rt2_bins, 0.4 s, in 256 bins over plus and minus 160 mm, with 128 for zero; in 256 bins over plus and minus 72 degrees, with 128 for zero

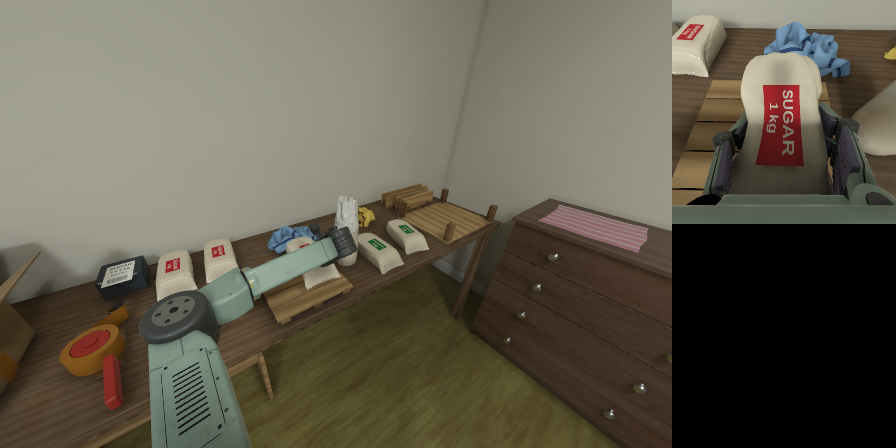R 887 -191 105, 75 16 -64, 21 -98 0, 74. Base. Camera 241 -34 596, 81 -32 -48, -37 -93 0

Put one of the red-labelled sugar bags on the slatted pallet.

0 130 114 97 128 128 127 106 128 128 128
